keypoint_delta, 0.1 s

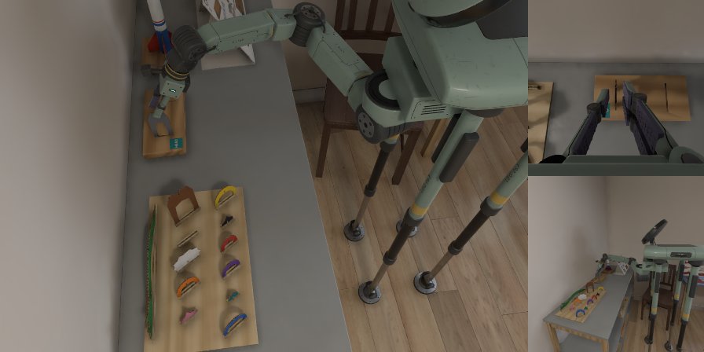R -326 915 834, -50 86 -8, -13 1 99, 22. Base. Camera 1065, -2 84 55, 100 2 0

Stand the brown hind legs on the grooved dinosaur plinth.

R502457493503500488498500503 B500500500
